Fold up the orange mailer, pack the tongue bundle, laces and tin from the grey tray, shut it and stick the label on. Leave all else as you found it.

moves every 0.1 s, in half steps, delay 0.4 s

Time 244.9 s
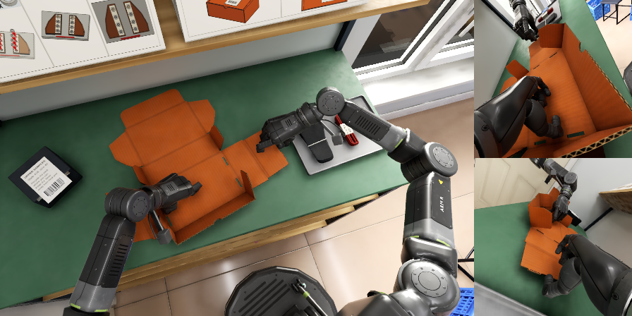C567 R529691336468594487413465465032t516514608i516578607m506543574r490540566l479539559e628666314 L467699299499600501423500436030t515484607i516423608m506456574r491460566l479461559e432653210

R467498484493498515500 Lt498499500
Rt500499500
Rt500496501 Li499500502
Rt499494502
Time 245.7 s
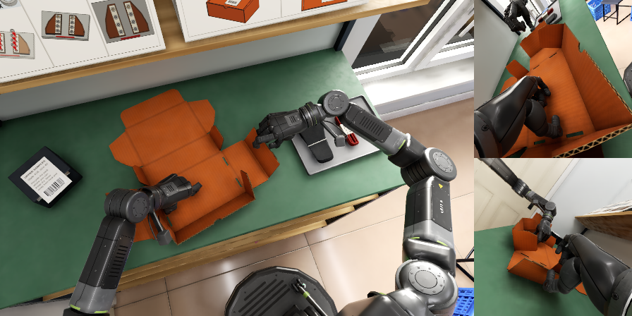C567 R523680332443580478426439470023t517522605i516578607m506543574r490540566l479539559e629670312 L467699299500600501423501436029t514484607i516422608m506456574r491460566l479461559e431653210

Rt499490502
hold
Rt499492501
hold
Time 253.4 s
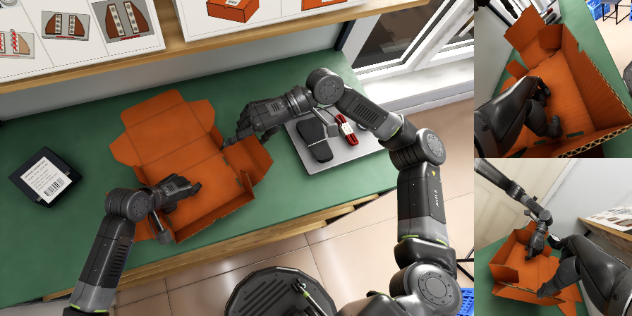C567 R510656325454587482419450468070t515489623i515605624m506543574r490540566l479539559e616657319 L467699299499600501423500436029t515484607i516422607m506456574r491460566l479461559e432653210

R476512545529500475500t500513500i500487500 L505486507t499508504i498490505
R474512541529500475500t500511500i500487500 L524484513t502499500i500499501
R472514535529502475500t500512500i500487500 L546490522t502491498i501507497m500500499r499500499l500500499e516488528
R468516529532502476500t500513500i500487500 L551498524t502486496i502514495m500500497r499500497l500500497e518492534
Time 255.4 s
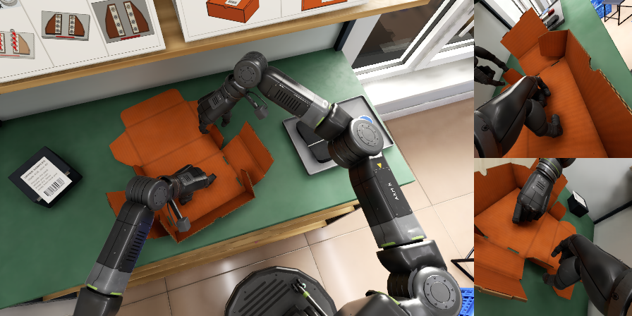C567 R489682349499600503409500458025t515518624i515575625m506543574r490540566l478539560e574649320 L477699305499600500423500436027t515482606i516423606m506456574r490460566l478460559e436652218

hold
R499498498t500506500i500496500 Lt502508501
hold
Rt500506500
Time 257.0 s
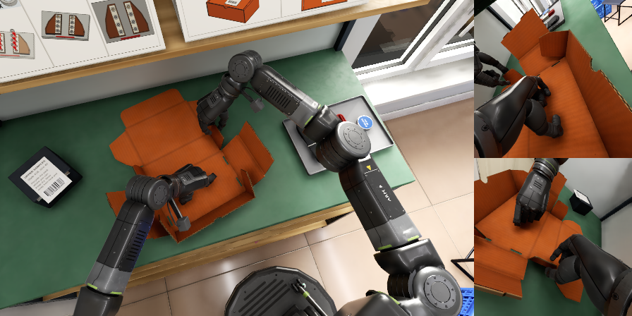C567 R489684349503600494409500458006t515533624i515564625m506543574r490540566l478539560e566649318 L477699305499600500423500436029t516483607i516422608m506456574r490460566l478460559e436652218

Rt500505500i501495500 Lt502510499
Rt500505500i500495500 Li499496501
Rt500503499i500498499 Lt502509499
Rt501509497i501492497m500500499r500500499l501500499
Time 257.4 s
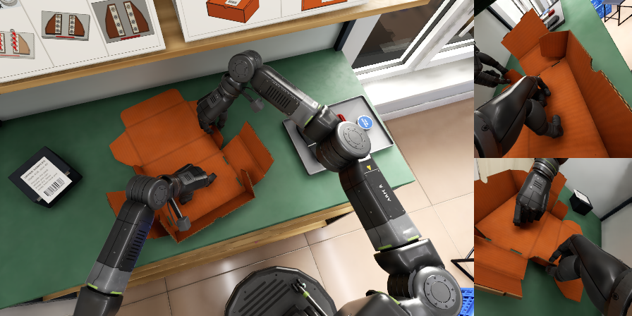C567 R489684349503600494409500458000t515538625i516558626m506543574r490540566l478539560e566648318 L477699305499600500423500436029t516484608i516422608m506456574r490460566l478460559e436652218

Rt501514494i502487494m500500497r500500497l501500497
Rt502516493i503484493 Lt502509498
Rt502516494m500500497r500500497l501500497
Rm500500497r500500497l501500497
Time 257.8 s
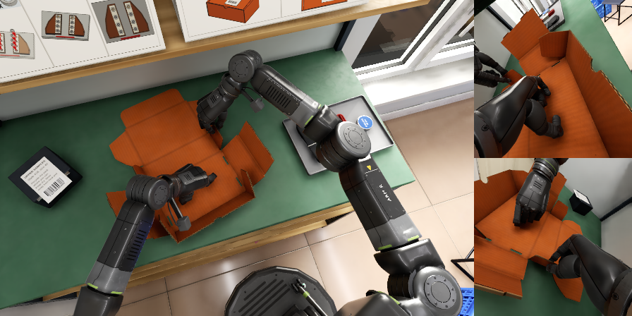C567 R489684349503600494409500458000t515540625i516555626m506543574r490540566l478539560e566648318 L477699305499600500423500436030t516484608i516421608m506456574r490460566l478460559e436652218

Rm500500497
Rm500500497r500500497l500500498
Rm500500497r500500497l500500498 Li500497501
Lt502509498i500498501
Rm500500497r500501497l500501498
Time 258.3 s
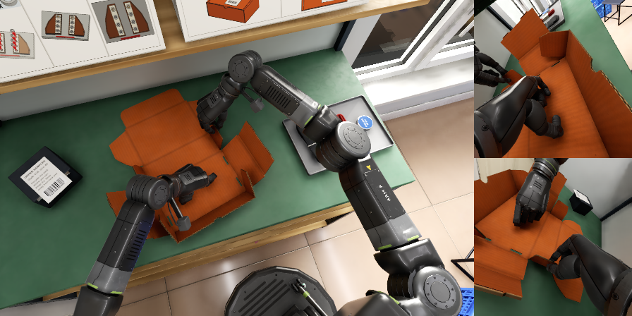C567 R489685349503600494409500458000t515541624i516554625m506543570r490540562l479539556e566649318 L477699306499600500423500436030t516484607i516421608m506456574r490460566l478460559e436652218

hold
R499498498
R501496496m500501498r499501499l500501499 Lt502509497
hold
hold
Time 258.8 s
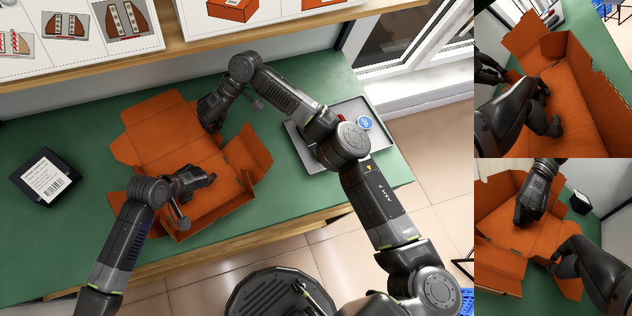C567 R489685349503600494409500458000t515542624i516554625m506544566r490540558l479540553e566649318 L477699306499600500423500436030t516484607i516421608m506456574r490460566l478460559e436652218

Rm500501499r500502499l500501499 Li500499501
Lt502508497
Li499499501
R500494494504500501500
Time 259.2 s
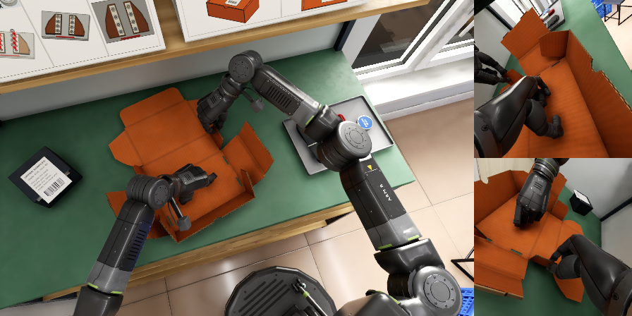C567 R489684349503600494409500458000t515542624i516554625m506545563r490542556l478542551e567649318 L478699306499600500423500436030t516484607i516422607m506456574r490460566l478460559e436652218

R504488488508500504500
R507482478513500506500
R510478473516500509500 Lt502507498
R509478467520500510500
R512478462520500510500 Li500499502
R514480457523500511500
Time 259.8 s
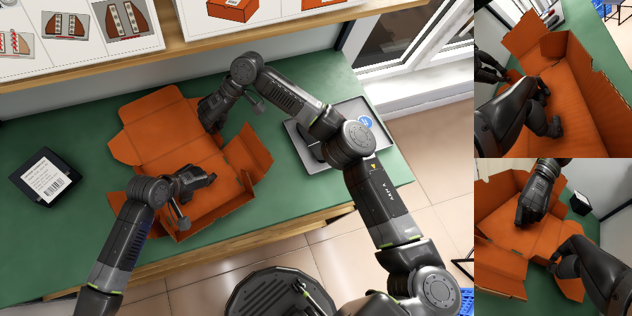C567 R490683348502600497409500458000t515542624i516554625m506545563r490543556l478542551e570649319 L478699306499600500423500436030t516485607i516422607m506456574r490460566l478460559e436652218

R515484454526500512500
R516488450526500512500 Li499499502
R515492448526498512500e558498501
R516500450526498512500e555498499
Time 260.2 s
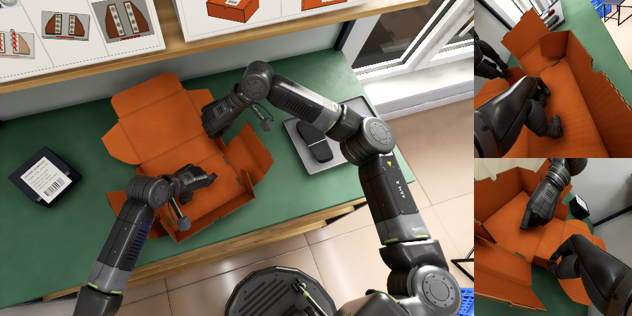C567 R492680342495599512409501458000t514542624i516554625m506546563r490543556l478542551e582650322 L478699306499600500423500436030t516485607i516422607m506456574r490460566l478460559e436652218

R519504451526498512500 Lt501507498
R518510455523500511500
R516512462521500512500
R514514467519500510500
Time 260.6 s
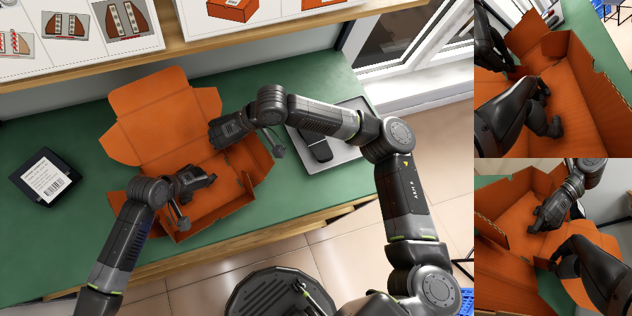C567 R495679334487594530409501458000t514542624i516554625m506546563r490543556l478542551e595651323 L478699305499600500423500436030t516485607i516422607m506456574r490460566l478460559e436652218

R511514471515498507500
R508514474513498506500 Lt500507498
R505512479510498505500t505516494i503485494 Li499497501
hold
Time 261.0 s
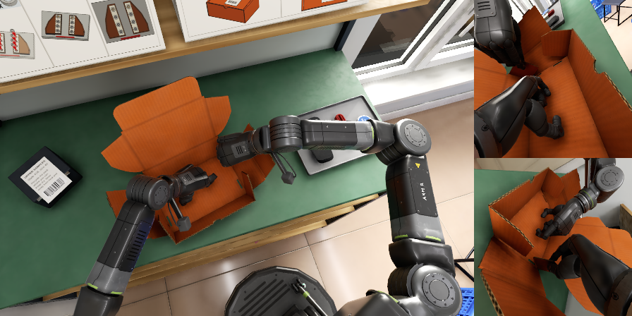C567 R499682327479586546409500459000t514542624i516554625m506546563r490543556l478542551e604652322 L478699305499600500423500436030t517485607i516423608m506456574r490460566l478460559e436652218

R499502490502500499500
Li499497502
hold
hold
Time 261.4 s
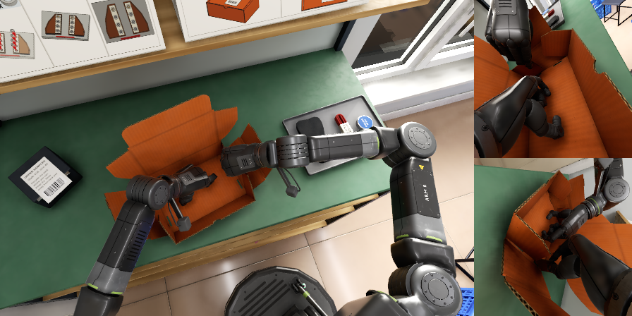C567 R501684324475581553409500458000t514542624i517554625m506545563r490543556l478542551e609654321 L478699305499600500423500436030t517485607i516423607m506456574r490460566l478460559e436652218

R498502494t506524489i503477489l500500501 Lt499507499
R498506494t507534481i505468481m500499501
R498512494t508535481i506467481
R499516496m500499500l501500500
R497518499t508534481m500500499
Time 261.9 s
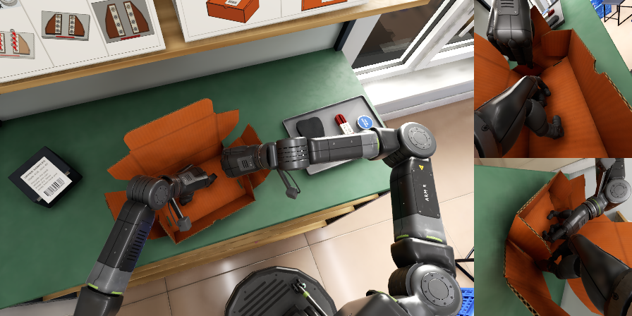C567 R501685324476581554409500459000t514542624i518554625m506545563r490543556l478542551e609655321 L478699305499600500423499436030t517485607i516423607m506456574r490460566l478460559e436652218

R498520501i507468481
R496522501 Li499497501
R496526501 Li499497501
R497526503
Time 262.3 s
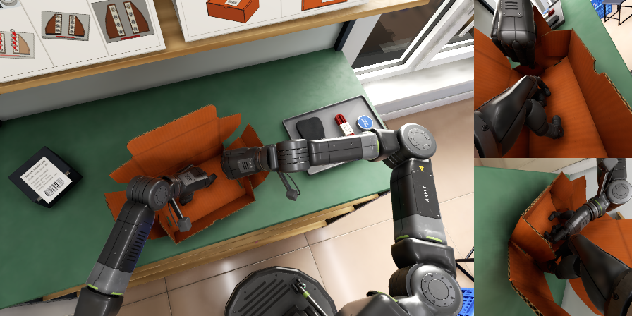C567 R501686323475581554409500458000t514542624i516553625m506544563r490543556l478542551e609655321 L478699305499600500423500436030t516485607i516422608m506456574r490460566l478460559e436652218

R497526503t506534481
hold
hold
R495526504 L492520494t501511502i498494505
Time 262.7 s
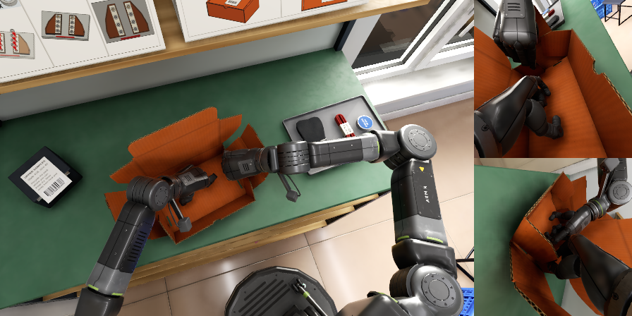C567 R501686323474580554409499458000t513542624i516554625m506545563r490543556l478542551e609656321 L478699305499600500423500436030t515485607i516422608m506456574r490460566l478460559e436652218

R495530504 L492510494t501512502i498493506
L492496496i498493506
R497530503 L492480496t500498499i499498501
L492446494t500488499i501504498m500500499r500500499
L490412491t500484498i502511495m500500497r500500497l501500498e495452491
L489394487t500485498i502512496e497442491
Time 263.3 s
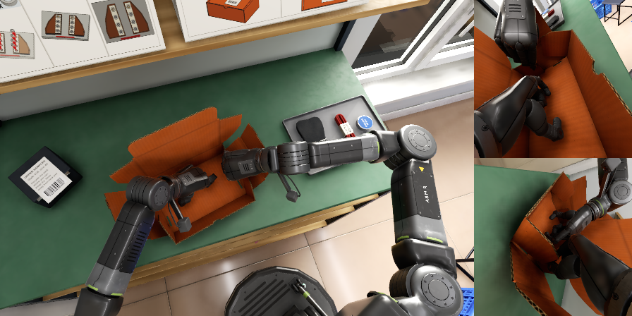C567 R501687323474580554409499458000t512543624i516554625m506545563r490543556l478542551e610656321 L478698305499600500423499436038t516491609i515420610m506456574r490460566l478460559e436652218

L486394486t500499499i500499500m500500501r500500501l500501501e499448490
L481398481501498497500t500503499i500496499l500500502e496454482
R498530505 L472406476504494494500t500506500l500500502e489460470
L455414463510490492500i500498499
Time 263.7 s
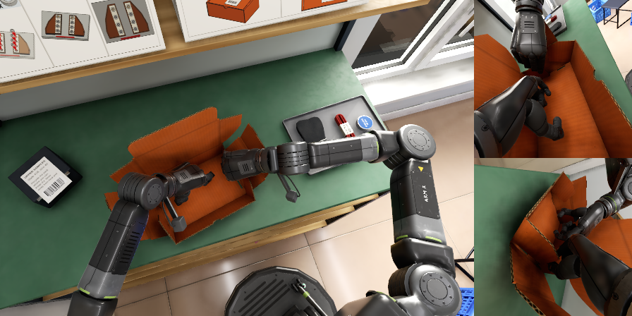C567 R501687323474580554409499458000t512543624i516554625m506545563r490543556l478542551e610656321 L476688303500600500423500436030t516485608i516423610m506456573r490460565l478460559e435647217

L438432452513486489500
R497532503 L423456445516482486500
L416472443516482486500
L413486440516482486500e471524402
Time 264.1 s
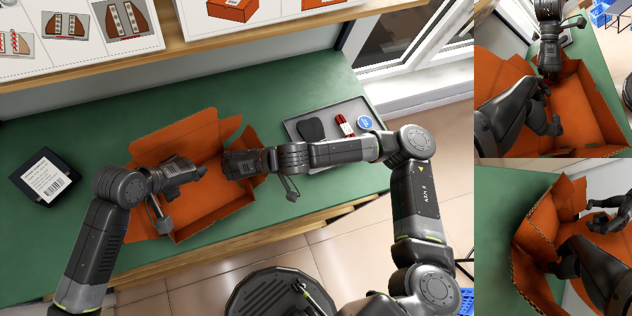C567 R501687323474580554409499458000t512543624i516554625m506545563r490543556l478542551e610656321 L473667299501600501424502435028t516483607i516423608m506456574r490460566l479461559e434637213

L413492440516482486500e479522399
L411500436516482486500
L413508435516482486500
L418524438517482488500
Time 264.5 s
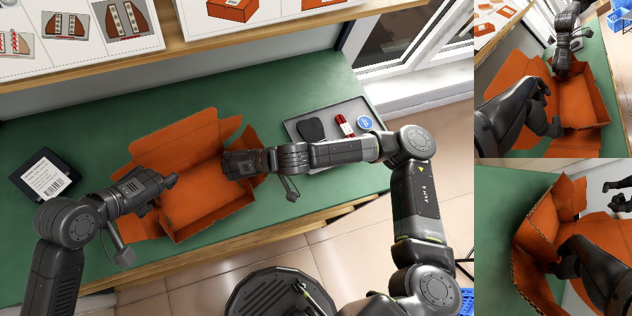C567 R501687323474580555409499458000t512543624i516554625m506545563r490543556l478542551e610657321 L459656289509599513433516427030t516484607i516422608m506456574r490460566l479461560e427639196

L421536439517482488500
L427550439516482486500e511532407
L436554444514484486500e516522414
L460538465508490493500e512512445
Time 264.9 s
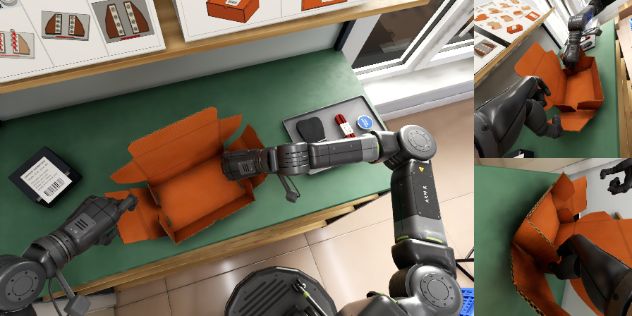C567 R501687323474580555409499458000t512543624i516554625m506545563r490543556l478542551e610656321 L441655276516595527445531422030t516484607i516422608m506456574r490460566l479461560e423645175

L486516490503496497500e505506479
L499502504e500502500
hold
hold
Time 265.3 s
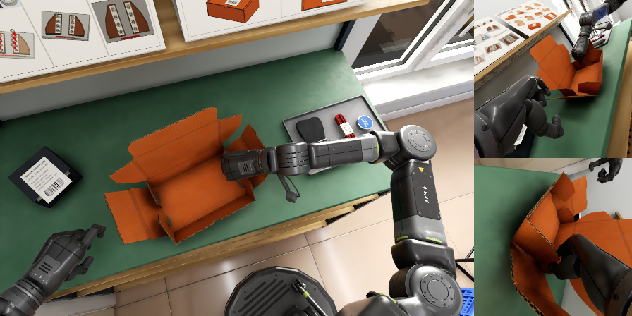C567 R500687323474580555409499458000t512543624i516554625m506545563r490543556l478542551e610656321 L427664263521589540459545421030t516484607i516422608m506456574r490460566l479461560e425651156

Lt500500501i500499502m500500501
Lt501504508i500493510m500499510r500500503l500501501
Lt502513515i501483516m498487534r499498526l502503513
Lt499522515i502476514m498457548r497472551l499491538
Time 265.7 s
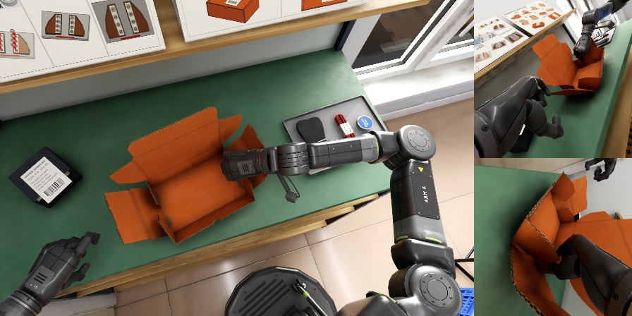C567 R500687323474580555409499458000t512543624i516554625m506545563r490543556l478542551e610657321 L425665262521588542461547421030t516484607i516422608m506456574r490460566l479461560e426652153

Lt499523508i504482506m498443539r497442551l494460547
Lt499515502i504494501m500449518r499440530l491434529
Lt500506500i503498500m500474503r500457506
Lt499502500m500490500l498473495
Lt499501499i501494498r500492499l501491495
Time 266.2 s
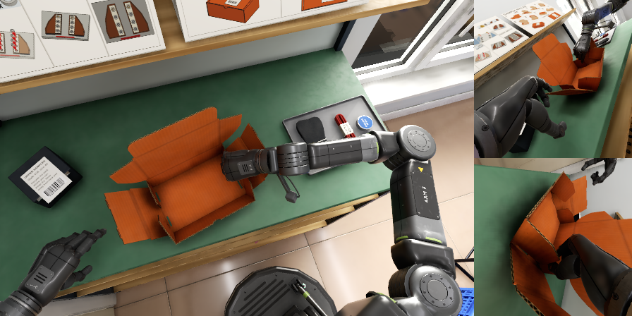C567 R500687323474580555409499458000t512543624i516554625m506545563r490543556l478542551e610657321 L425666262521588542461547421069t517501623i517399625m504434617r489450605l480461586e426652153

Ll501496497
L498516501504496499500t499495501i500504500m500504499r500504500l501500500
L497546499513492493500t500492502r500505500l500501501
L499568498518490491500i500502500
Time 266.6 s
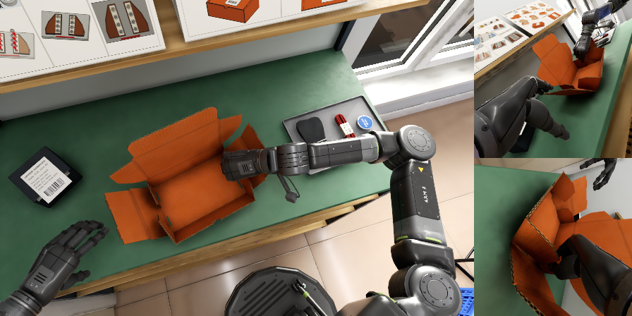C567 R500687323474580555409499458000t512543624i516554625m506545563r490543556l478542551e610657321 L425665262521588542461547421096t516511623i521397625m504395626r488396622l471400605e426652153

L506574504516492492500m500504500r500503500
L521562516513494495500t500499500l500503501
L540548528509498497500i501495498r500502500
R500532506 L555522535508500497500t500502500i501492498m500500501l500502501
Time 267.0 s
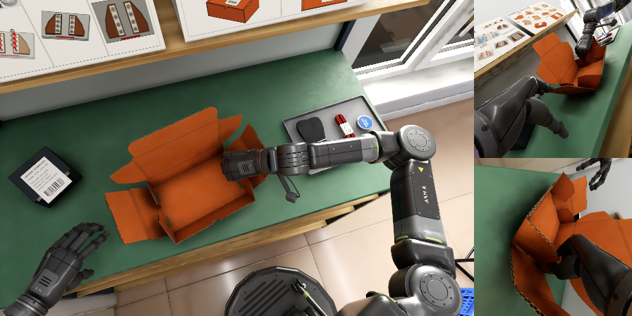C567 R500687323474580555409499458000t512543624i516554625m506545563r490543556l478542551e610657321 L425671261522585548465552422091t515507624i520404627m504398625r488398622l472398604e426654150

L564492541i500493498m500500501l500496498
L566474542498500501500t500501499i500497498m500501500l500500501e491486522
L565468540491500503500m500501500l500499500
L560474536487498505500t500499500i500499500m500499499l500502501
